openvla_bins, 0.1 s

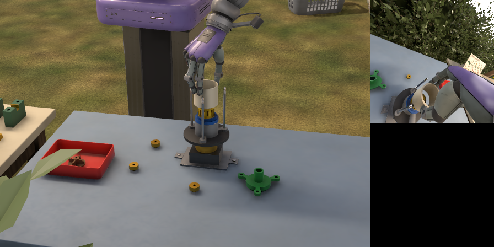R 51 -92 1346, 2 88 47, -70 35 -62, 52, tips 15 12 122, 24 78 123, 6 80 123, -8 29 65, -16 31 56. Base. Camera 1561, -2 -88 -47

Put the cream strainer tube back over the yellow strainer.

128 129 129 128 128 127 101 128 128 128 128 128 128 128 128 128 128 128 128 128 128 128 128 128 128
